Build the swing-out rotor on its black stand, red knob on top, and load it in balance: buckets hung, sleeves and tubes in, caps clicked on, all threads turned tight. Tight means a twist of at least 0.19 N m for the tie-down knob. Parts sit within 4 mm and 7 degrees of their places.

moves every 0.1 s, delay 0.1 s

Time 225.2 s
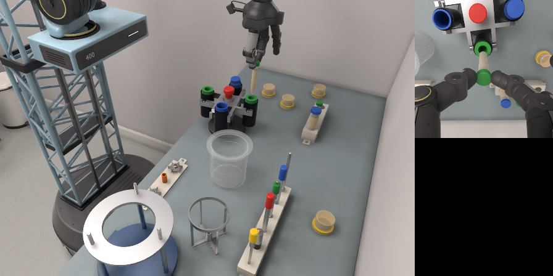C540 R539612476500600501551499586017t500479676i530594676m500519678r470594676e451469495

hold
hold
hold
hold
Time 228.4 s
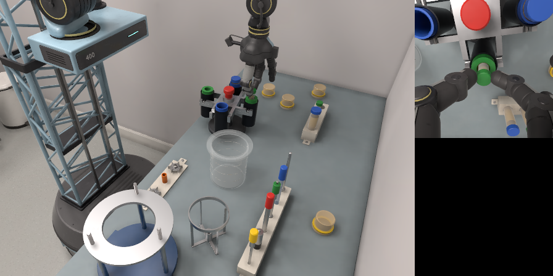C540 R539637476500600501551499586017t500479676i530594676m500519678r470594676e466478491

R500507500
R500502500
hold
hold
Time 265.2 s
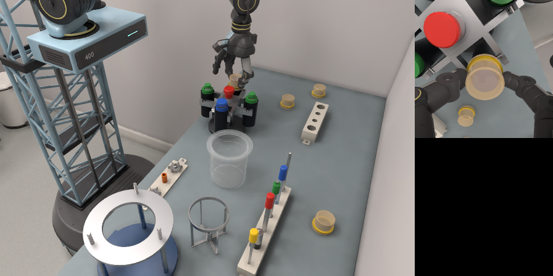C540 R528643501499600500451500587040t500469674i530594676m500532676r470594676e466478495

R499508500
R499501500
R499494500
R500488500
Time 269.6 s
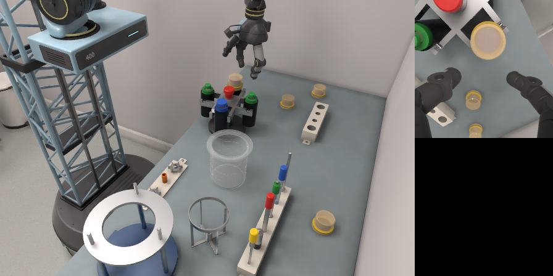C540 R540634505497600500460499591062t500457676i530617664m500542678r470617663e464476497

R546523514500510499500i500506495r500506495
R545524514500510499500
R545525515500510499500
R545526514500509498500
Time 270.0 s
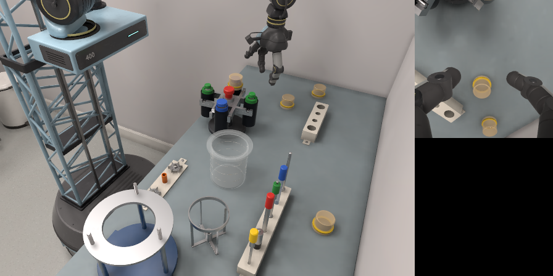C540 R559644511497600501473499596062t500456676i530624657m500542678r470624657e480489501

R544528513500509498500
R541530513500509498500
R536531512500509498500
R526529508500508498500
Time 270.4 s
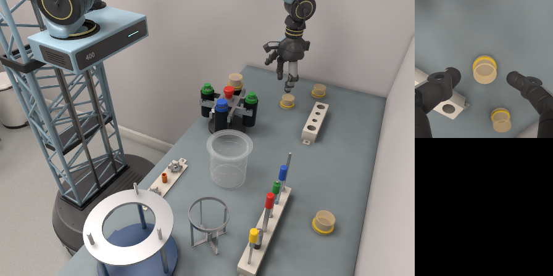C540 R577656517498600501486499599062t500456676i530624657m500542678r470624657e493504505

R515524504500505498500
R506514501500503499500
R502505500500501499500
hold
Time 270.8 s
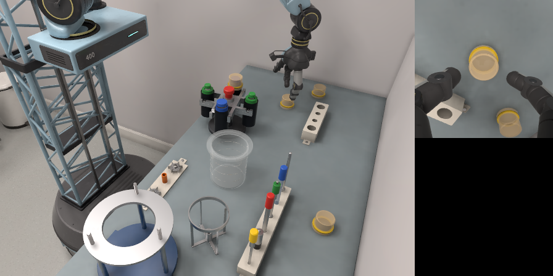C540 R583664518499600501493499600062t500456676i530624657m500542678r470625657e500514508

hold
hold
hold
hold
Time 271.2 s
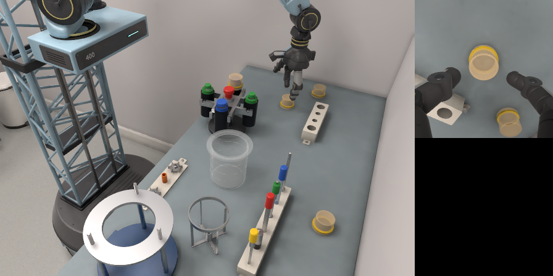C540 R582664518500600501493499600062t500456676i530624657m500542678r470625657e500514508

hold
hold
hold
hold
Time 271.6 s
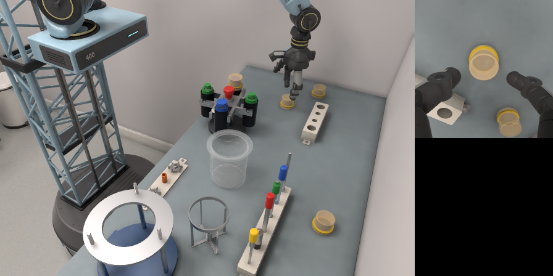C540 R582664518500600501493499600062t500456676i530624657m500542678r470625657e500514508

hold
hold
hold
R499511500e504506505
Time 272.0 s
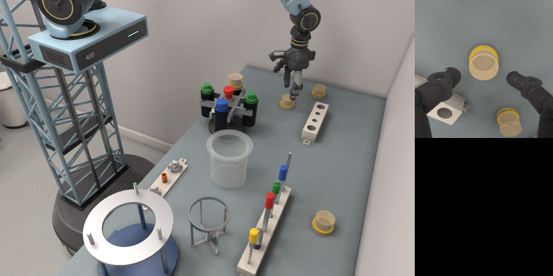C540 R582664518500600501493499600062t500456676i530624657m500542678r470625657e500514508

R499521500
R499527500
R500523500t500502500m500498500
R499515500t500505500m500495500
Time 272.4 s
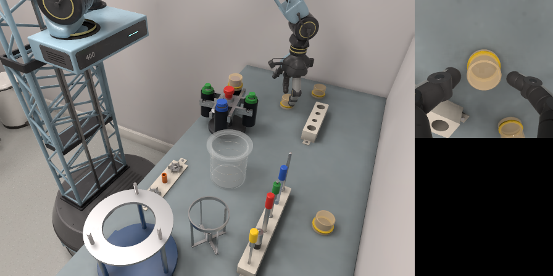C540 R582672518500600501493499600062t500456676i530624657m500542678r470625657e502518509

R500506501t500505500
Rt500505500m500495500
Rt500506500m500495500
Rt500506500m500495500
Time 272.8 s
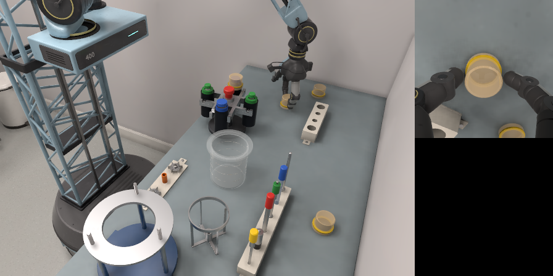C540 R582675518500600501493499600052t500461676i530624657m500537678r470625657e504521509

Rt500506500m500495500
Rt500506500m500495500
Rt500510497i500499501m500485496r500497503
Rt500520493i500495504m500469489r500493506
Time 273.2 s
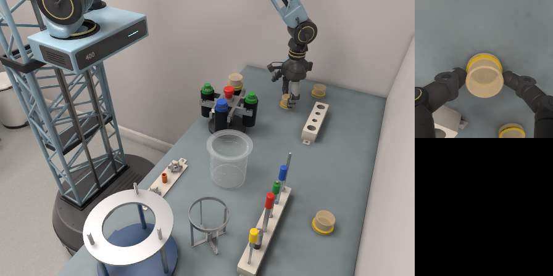C540 R582675518500600501493499600045t500466677i530624657m500534678r470625657e504520509

Rt500528489i500491507m500456481r500493506
Ri500492507m500457481r500492506
R500498500t500528490i500492506m500456481r500492506
R499487499500501500500i500492506r500492506
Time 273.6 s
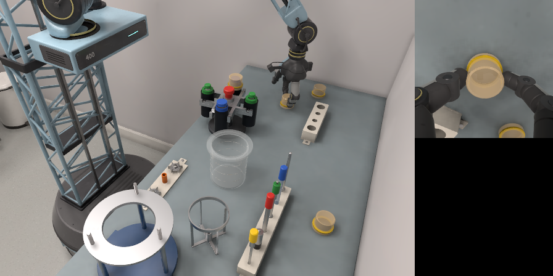C540 R582675518500600501493499600041t500468675i530615665m500532678r470615665e504520509

R497473497500503500500i500492505r500492505
R491461488500507500500i500492505r500492505
R483458479500510500500i500492505r500492505
R476460471500512500500i500492505r500492505
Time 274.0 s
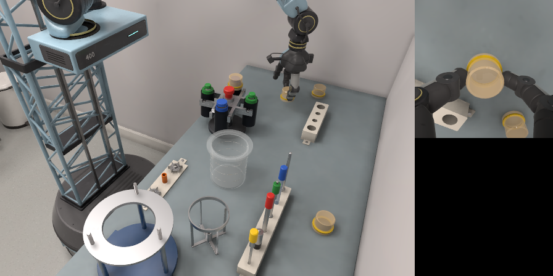C540 R580663515500600501499499600041t500468675i530607670m500532678r470607670e500513508

R473463468500512501500r500492504
R471466466500513501500
R471468465500513501500
R471469464500512501500r500496501
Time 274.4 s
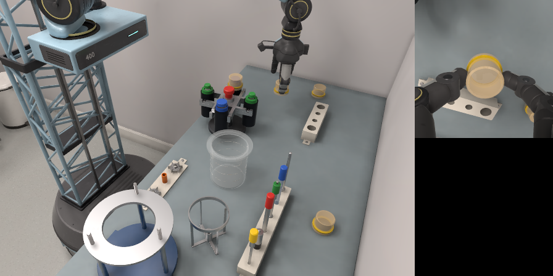C540 R569648502501600501517499599041t500468675i530600675m500532678r470598675e488498503

R471469464500512501500e472472491
R471470465500512501500e471473492
R470471464500513500500e470475491
R469473463500513500500e471477490
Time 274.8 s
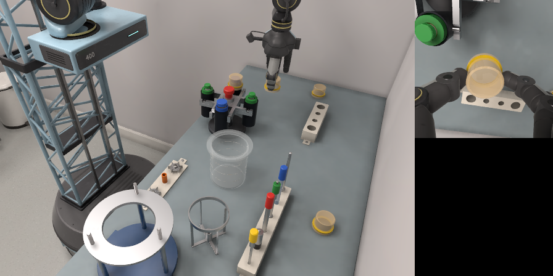C540 R557636488501600501534499594041t500468675i530600675m500532678r470594676e476486499

R470478464500512501500e474481490
R476491472500509501500e485489492
R484503480500507501500e495497494
R493506490
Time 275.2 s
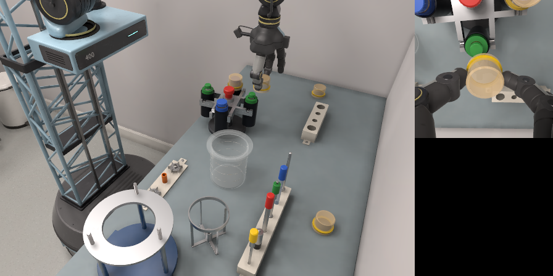C540 R545630474501600501549498587041t500468675i530600675m500532678r470594676e466478494

hold
hold
hold
R500500500
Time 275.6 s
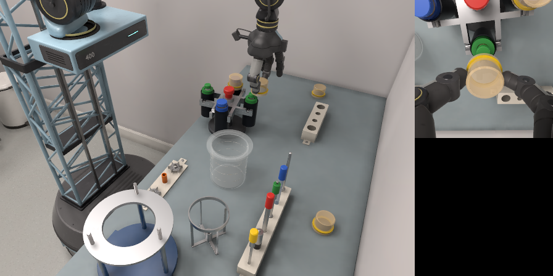C540 R544630473501600501550499587041t500468675i530600675m500532678r470594676e466478494

hold
hold
hold
hold
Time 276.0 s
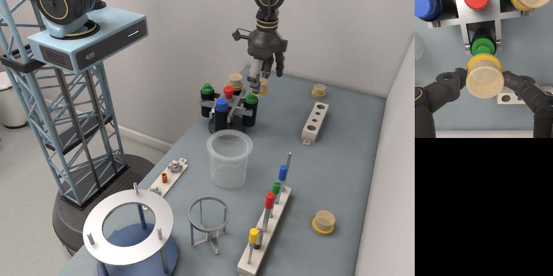C540 R544630473501600501550499587041t500468675i530600675m500532678r470594676e466478494

hold
hold
hold
hold
